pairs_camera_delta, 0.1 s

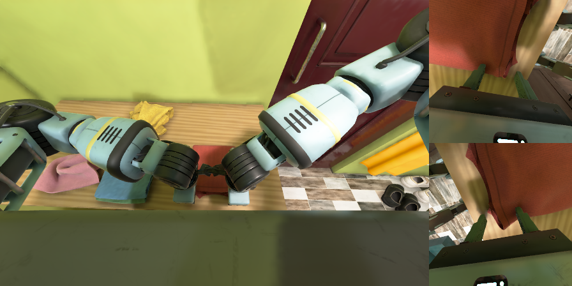R 61 149 459, 1 48 87, 3 -87 48, 64. L -73 144 463, -1 48 88, -3 88 -48, 64. Base. Head 0 56. Camera 487, 0 -56 -83

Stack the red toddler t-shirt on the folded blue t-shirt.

R: position x=+0 y=+1 z=+2 | L: position x=+0 y=+2 z=+2 | base forward=+0 left=+0 turn_left=+0.0
